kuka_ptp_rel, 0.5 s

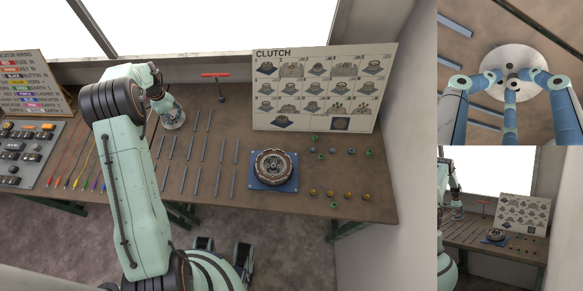R joints -21 44 76 -4 50 23, 542 213 29, 0 0 -100, 100 -1 0, 26, tips 0 -20 146, 19 11 146, -18 10 147. Torso joints 236. Base. Camera 21 -212 810, 45 23 -87, 15 -97 -18

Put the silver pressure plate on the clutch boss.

GRIP(17.8)
SET_thumb({thumb_x 0.0, thumb_y 7.8, thumb_z 0.0})
SET_index({index_x 1.0, index_y 0.5, index_z 0.4})
SET_middle({middle_x -0.6, middle_y 0.7, middle_z -0.2})
